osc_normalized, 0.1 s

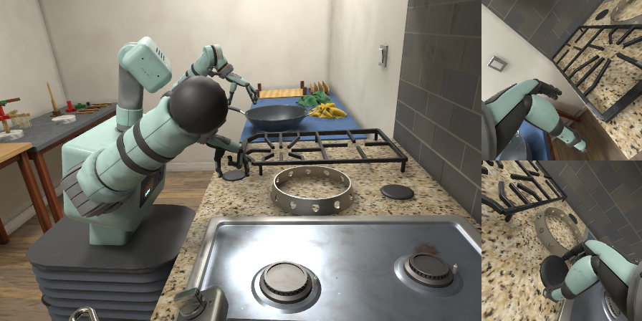R 356 -12 195, 1 -1 -100, 100 0 1, 38, tips 12 7 104, 12 77 106, 6 38 53. L 339 447 281, 0 0 -100, -100 0 0, 81, tips 13 10 103, 18 -89 104, 3 -90 105. Base. Camera 485 -773 547, -13 92 -38, 99 11 -7

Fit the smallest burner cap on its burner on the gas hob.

[0.039, -0.031, -0.001, -0.001, 0.000, -0.014, 0.42, 0.000, 0.000, 0.000, 0.000, 0.000, 0.000, 0.000, 0.000, 0.000, 0.000, 0.000, 0.000, 0.000, 0.000, 0.000, -1.00, 0.000, 0.000, 0.000, 0.000, 0.000, 0.000, 0.000, 0.000, 0.000, 0.000, 0.000, 0.000]
